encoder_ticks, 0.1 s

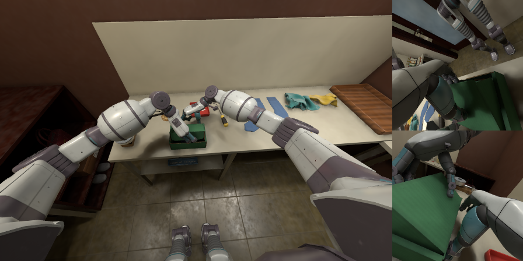R joints 59 28 -65 71 106 -66 -62, 650 -5 54, -23 20 -95, 2 98 20, 82, tips 21 -14 152, 22 123 154, 9 54 93. L joints 54 36 -61 104 88 -77 -106, 543 10 113, 33 -32 -89, 86 49 14, 84, tips 18 -5 153, 30 -106 155, 6 -112 154. Torso joints 563. Base. Camera 107 -6 733, 59 -5 -81, -9 -100 0
2722,2365,1304,2859,3259,1293,1346,82,21,-14,152,22,123,154,9,54,93,2661,2462,1350,3229,3053,1172,839,84,18,-5,153,30,-106,155,6,-112,154,563,0,0,2048

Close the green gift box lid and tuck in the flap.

2724,2366,1304,2859,3258,1292,1346,83,21,-14,152,22,127,153,8,55,93,2648,2471,1350,3245,3042,1186,840,67,21,-13,153,30,-103,155,6,-109,154,563,0,0,2048
